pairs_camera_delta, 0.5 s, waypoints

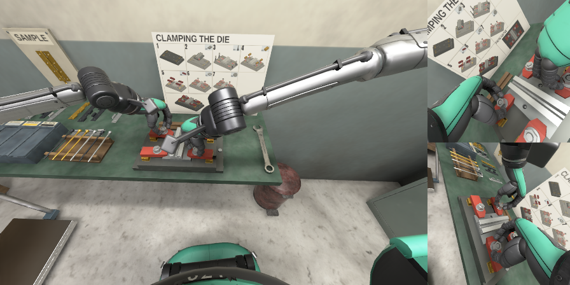R -56 19 433, -1 64 77, -62 -60 50, 25, tips 15 27 124, 24 67 125, 6 67 125, -10 41 61, -22 39 56. L -176 -49 489, -2 65 76, -39 70 -60, 23, tips 15 -28 124, 24 -66 125, 6 -66 125, -10 -42 58, -22 -41 53. Base. Camera 428, 1 -65 -76

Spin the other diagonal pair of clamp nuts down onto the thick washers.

R: position x=+1 y=-2 z=+1 rotation rx=+0.3 ry=-20.3 rz=-23.5 grip=+1 thumb thumb_x=+0 thumb_y=+0 thumb_z=+0 index index_x=+0 index_y=+0 index_z=+0 middle middle_x=+0 middle_y=+0 middle_z=+0 ring ring_x=+0 ring_y=+0 ring_z=+3 little little_x=+1 little_y=+0 little_z=+3 | L: position x=+1 y=-1 z=+0 rotation rx=+0.8 ry=-23.8 rz=-27.9 grip=+3 thumb thumb_x=+1 thumb_y=+2 thumb_z=+0 index index_x=+0 index_y=-1 index_z=+0 middle middle_x=+0 middle_y=-2 middle_z=+0 ring ring_x=+0 ring_y=+2 ring_z=+5 little little_x=+1 little_y=+2 little_z=+5 | base forward=+0 left=+0 turn_left=+0.0
